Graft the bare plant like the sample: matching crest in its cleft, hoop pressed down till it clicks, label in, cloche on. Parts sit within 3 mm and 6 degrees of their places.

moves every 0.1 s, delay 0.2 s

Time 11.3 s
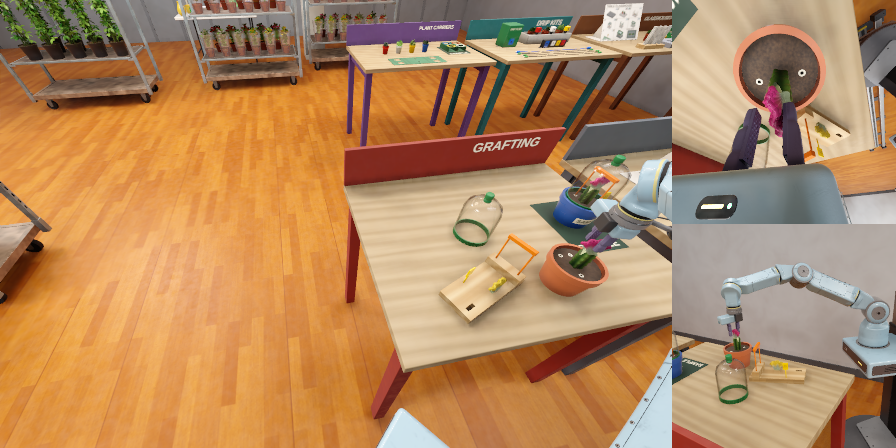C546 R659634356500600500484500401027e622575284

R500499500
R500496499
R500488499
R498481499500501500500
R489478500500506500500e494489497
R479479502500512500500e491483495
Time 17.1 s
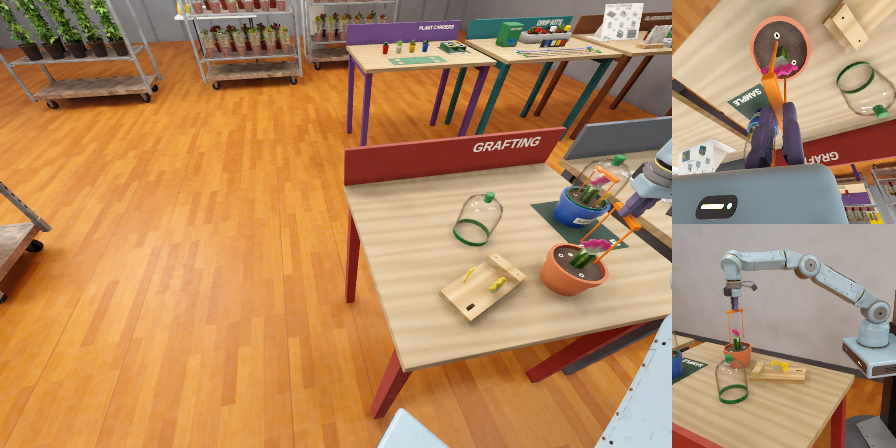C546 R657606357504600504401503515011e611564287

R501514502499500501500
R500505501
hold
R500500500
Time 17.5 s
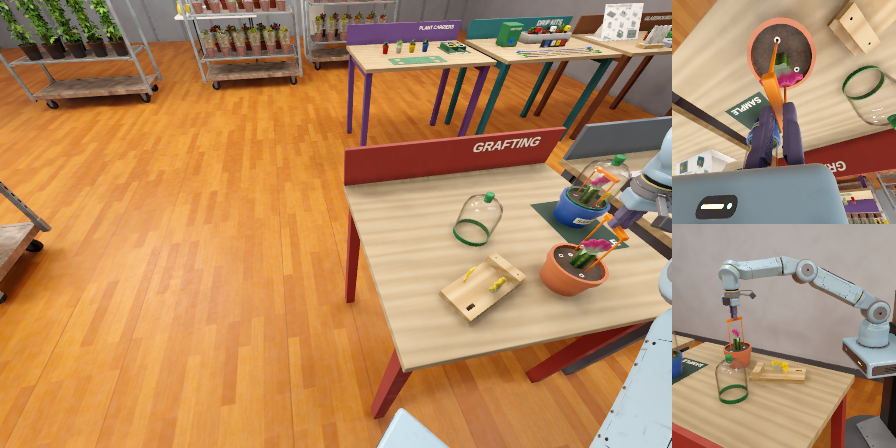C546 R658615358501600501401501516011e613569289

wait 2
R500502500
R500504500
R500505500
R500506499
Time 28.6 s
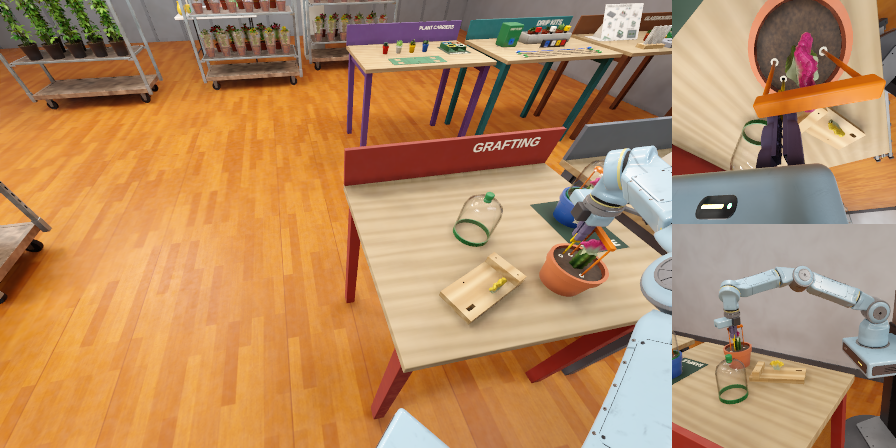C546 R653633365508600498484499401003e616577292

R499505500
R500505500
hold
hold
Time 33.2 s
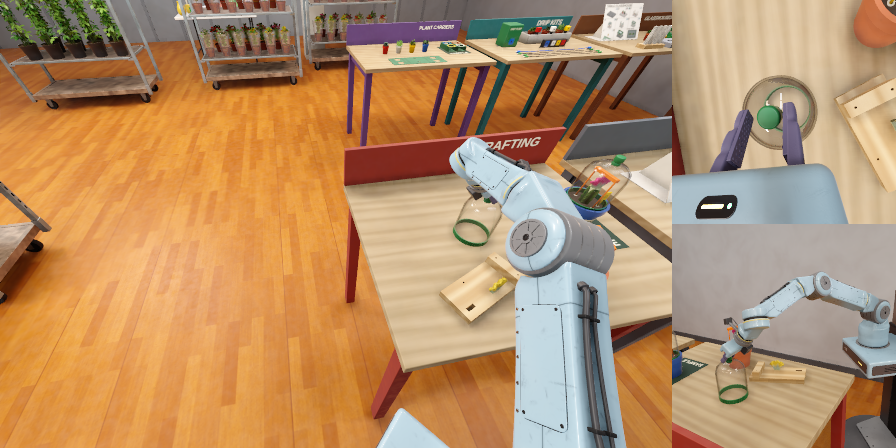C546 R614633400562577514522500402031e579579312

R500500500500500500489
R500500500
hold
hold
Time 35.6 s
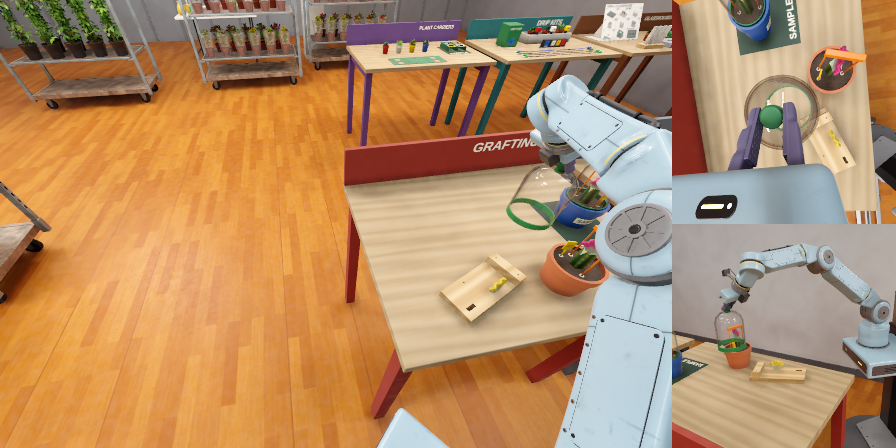C546 R635591380562577514522500403023e588556294

R537473465
R538488464
R535504466
R527520474
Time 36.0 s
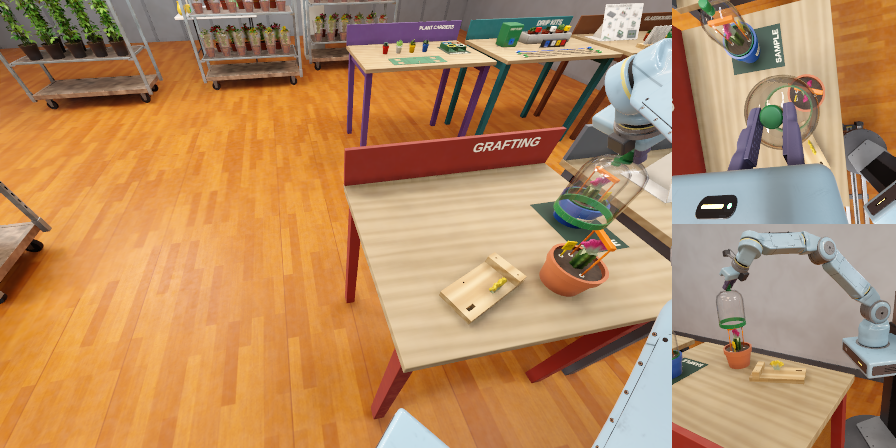C546 R651576365562577514522500403023e593548283

R518532483
R508538493e511502493
R502535498e509504498
R500525499
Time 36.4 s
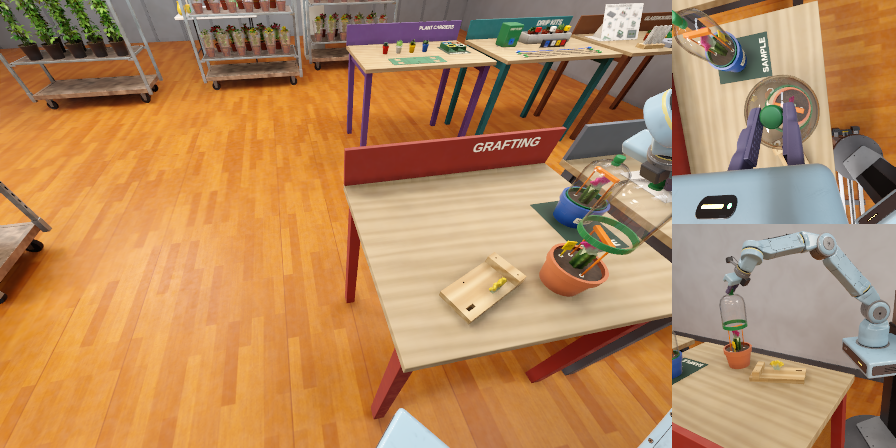C546 R661587355562577514522499403023e599544273

R499515500
hold
R500502500
hold
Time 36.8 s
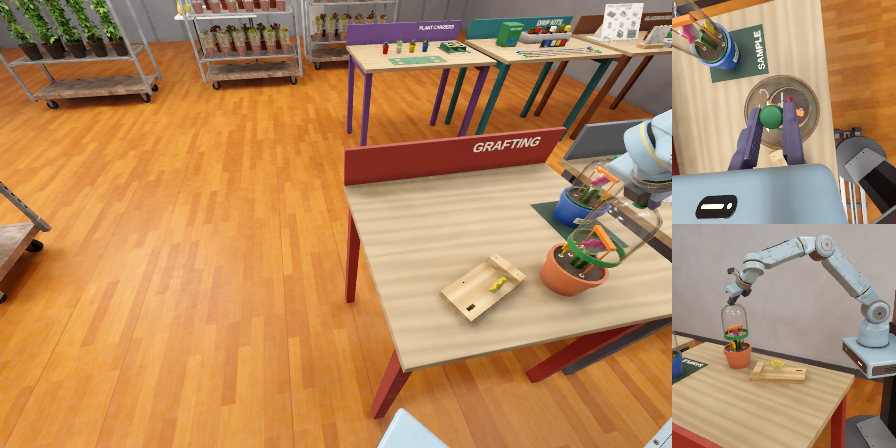C546 R661596355562577514522499403023e601545272

hold
R500502501
R499506502
R499513502
R499518501
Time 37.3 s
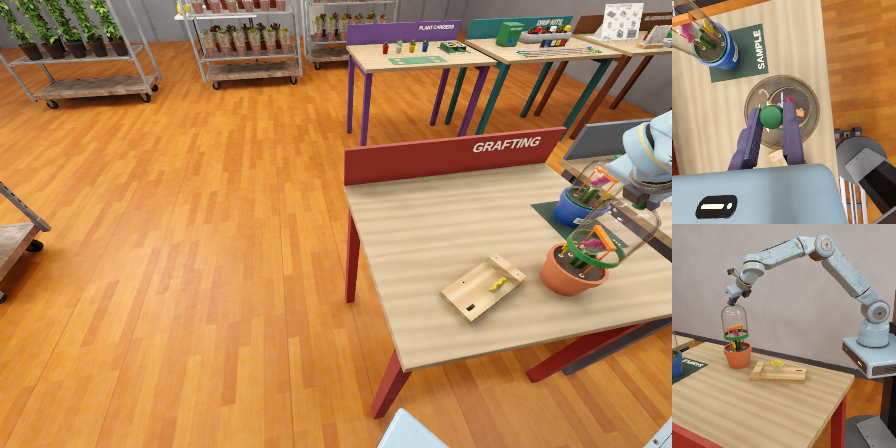C546 R661597355562577514522500403023e602545272

R500521500
R500521500
R500517500
R499512500
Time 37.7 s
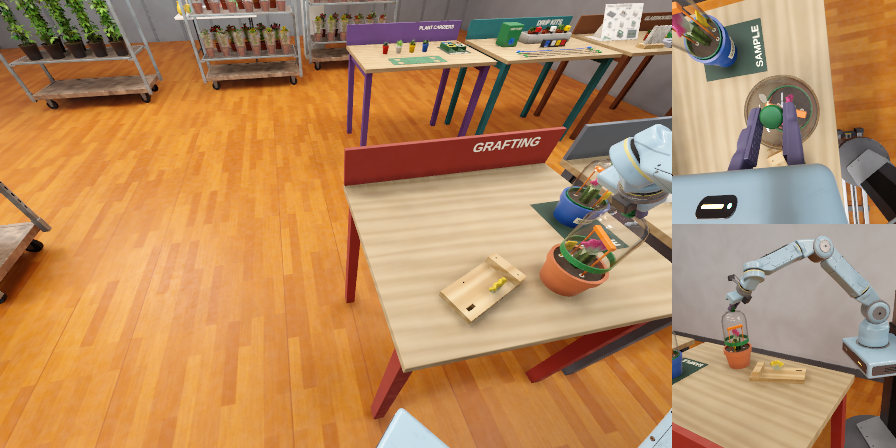C546 R661605356562577514522499403023e603547274

R500507500
R500505500
hold
hold
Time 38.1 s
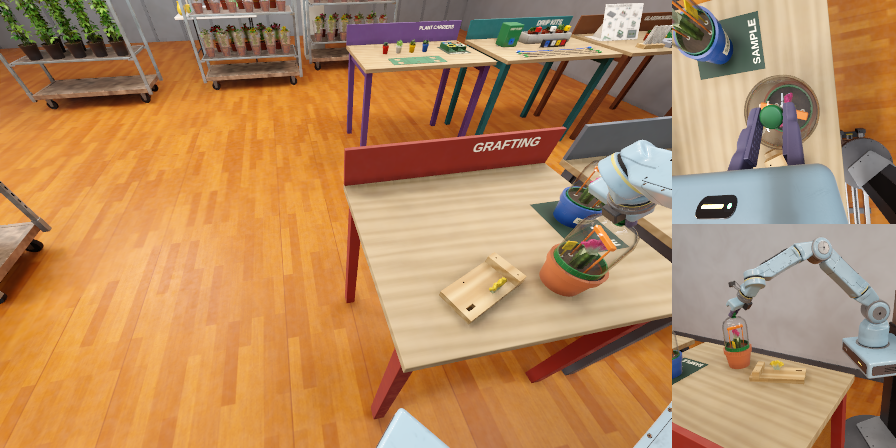C546 R661610356562577514523500403023e603548275

hold
hold
R500502500
R500505500
R500505500
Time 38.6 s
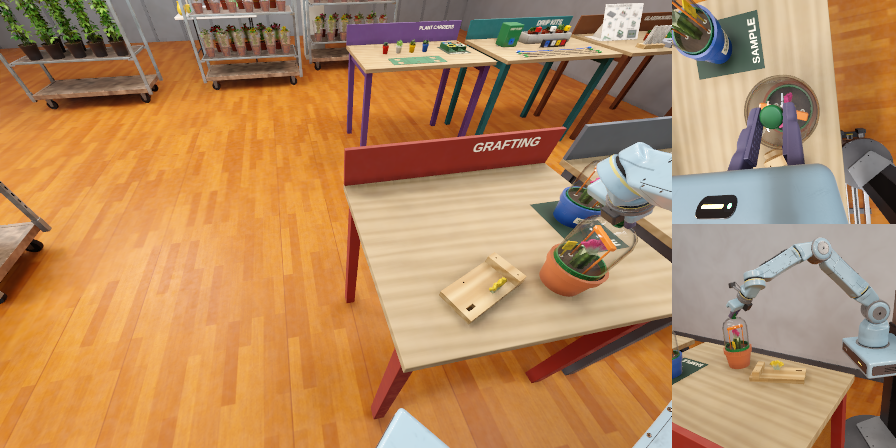C546 R661611356562577514522499403023e603548275

R500504500500501500519
hold
hold
hold
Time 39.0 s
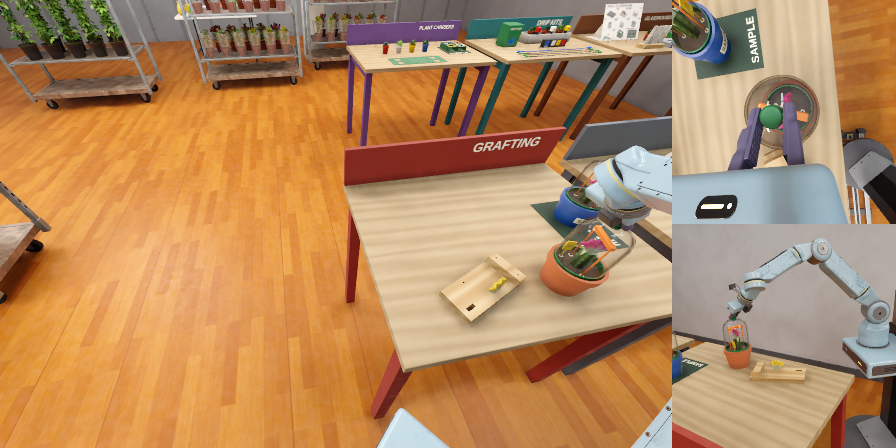C546 R661613356562577514522499402024e604549276

hold
hold
R499499499
R498497498
R494491496
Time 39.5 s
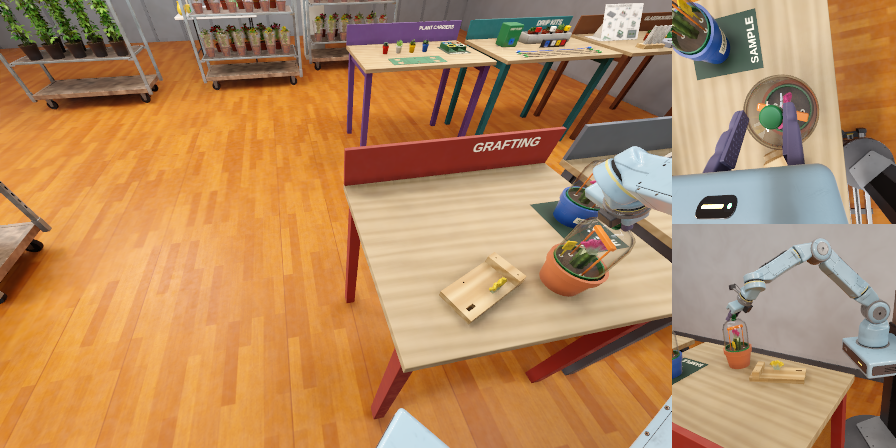C546 R661613356562577513522499402042e604549276

R488483495
R482473494
R479467495
R482470496
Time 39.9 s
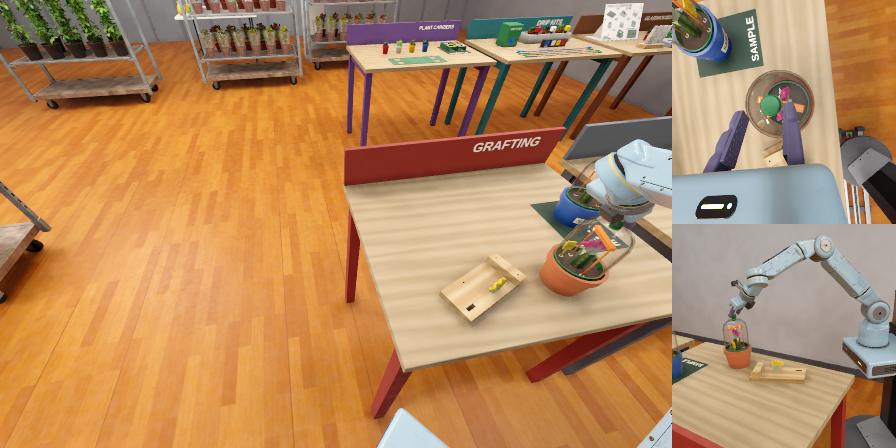C546 R657608354562577513522499402042e601546273

R488479498
R495489499
hold
R500500500
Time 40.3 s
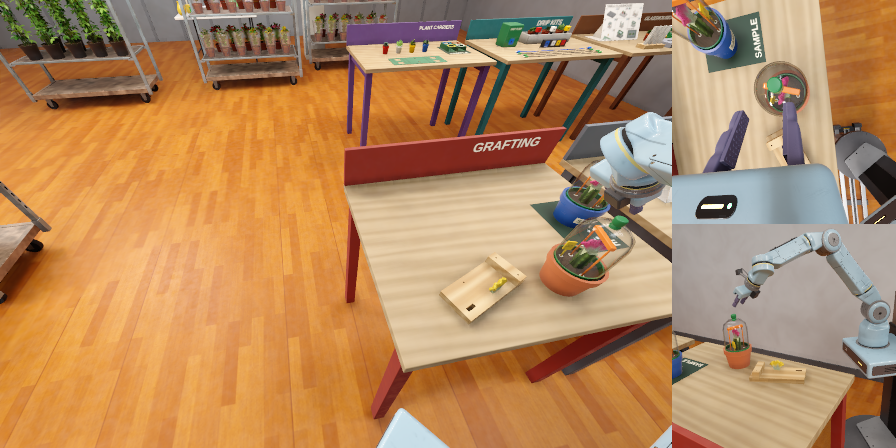C546 R651596352562577514522499402042e595540269

hold
hold
hold
hold
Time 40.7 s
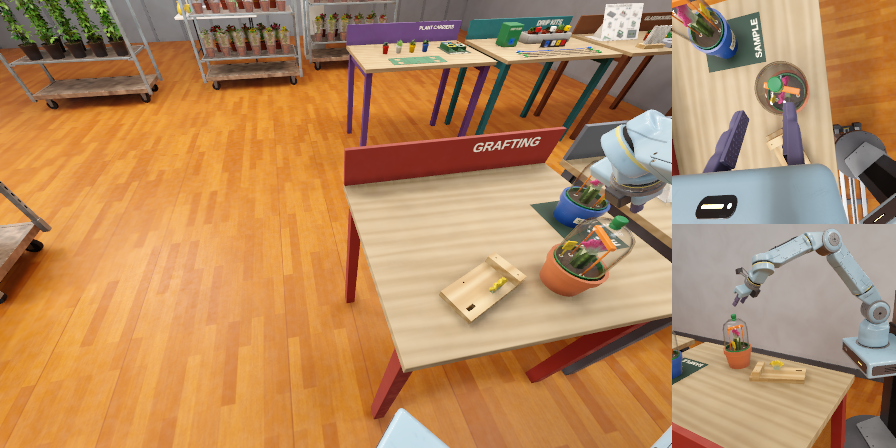C546 R650596352562577513522499402042e595539269

hold
hold
hold
hold
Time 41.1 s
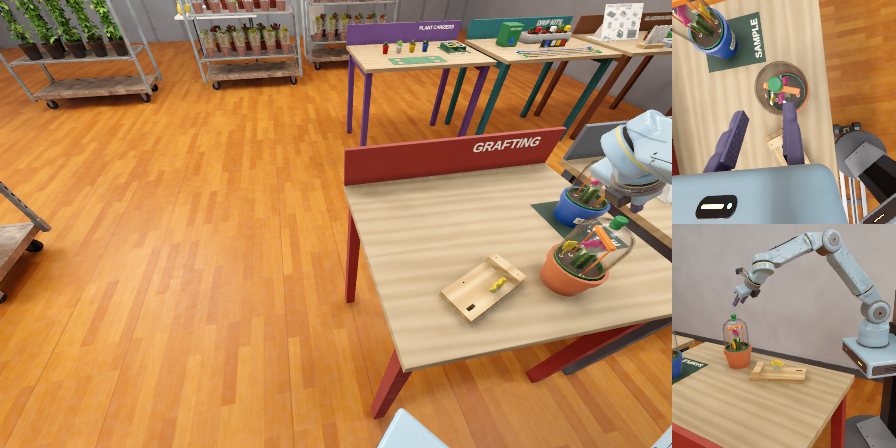C546 R650596352562577513522499402042e595539269

hold
hold
hold
hold
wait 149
done
